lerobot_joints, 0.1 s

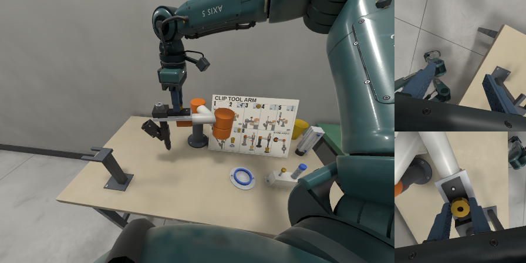R joints 133 20 -128 84 -47 79 165, 491 -118 346, 0 1 -100, -87 49 1, 29. L joints 139 82 -123 118 103 -101 106, 349 380 295, 0 -1 -100, 94 -33 1, 78. Torso joints 350. Base. Head -22 41. Camera 108 -32 566, 70 -28 -65, -37 -93 0
{"right_j1.pos": 133.4, "right_j2.pos": 20.0, "right_j3.pos": -128.1, "right_j4.pos": 84.1, "right_j5.pos": -46.6, "right_j6.pos": 78.6, "right_j7.pos": 164.6, "right_grip.pos": 26, "left_j1.pos": 139.2, "left_j2.pos": 82.1, "left_j3.pos": -123.2, "left_j4.pos": 117.7, "left_j5.pos": 102.9, "left_j6.pos": -100.6, "left_j7.pos": 105.6, "left_grip.pos": 71, "t1.pos": 349.7, "forward.pos": 0.0, "left.pos": 0.0, "turn_left.pos": 0.0, "pan.pos": -21.9, "tilt.pos": 40.8}

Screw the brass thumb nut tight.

{"right_j1.pos": 133.4, "right_j2.pos": 20.1, "right_j3.pos": -128.1, "right_j4.pos": 84.2, "right_j5.pos": -46.6, "right_j6.pos": 78.6, "right_j7.pos": 164.6, "right_grip.pos": 35, "left_j1.pos": 139.2, "left_j2.pos": 82.1, "left_j3.pos": -123.2, "left_j4.pos": 117.7, "left_j5.pos": 102.9, "left_j6.pos": -100.6, "left_j7.pos": 105.6, "left_grip.pos": 71, "t1.pos": 349.7, "forward.pos": -0.1, "left.pos": 0.0, "turn_left.pos": 0.0, "pan.pos": -21.9, "tilt.pos": 40.8}
